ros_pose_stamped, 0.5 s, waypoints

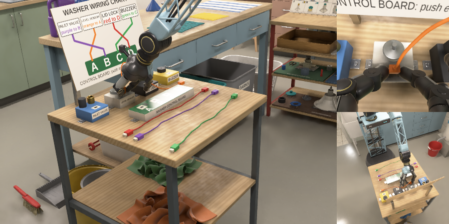R 1018 58 63, 64 -9 -77, -10 -99 3, 15, tips 0 -18 175, 30 95 176, 0 20 178, -30 95 176. Base. Camera 40 1140 619, 53 -74 -41, -82 -57 -5
pose: {position: {x: 1.0176, y: 0.0581, z: 0.0630}, orientation: {x: 0.939, y: -0.042, z: 0.340, w: 0.032}}
gripper: {position: 0.0153}
thumb: {thumb_x: 0.0000, thumb_y: -0.0185, thumb_z: 0.1749}
index: {index_x: 0.0303, index_y: 0.0947, index_z: 0.1763}
middle: {middle_x: 0.0000, middle_y: 0.0201, middle_z: 0.1778}
ring: {ring_x: -0.0303, ring_y: 0.0946, ring_z: 0.1763}
base: {forward: 0.0000, left: 0.0000, turn_left: 0.000}

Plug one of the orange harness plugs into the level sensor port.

pose: {position: {x: 1.0204, y: 0.0576, z: 0.0710}, orientation: {x: 0.950, y: -0.022, z: 0.308, w: 0.047}}
gripper: {position: 0.0229}
thumb: {thumb_x: 0.0000, thumb_y: -0.0249, thumb_z: 0.1753}
index: {index_x: 0.0303, index_y: 0.0941, index_z: 0.1770}
middle: {middle_x: 0.0000, middle_y: 0.0208, middle_z: 0.1777}
ring: {ring_x: -0.0303, ring_y: 0.0938, ring_z: 0.1761}
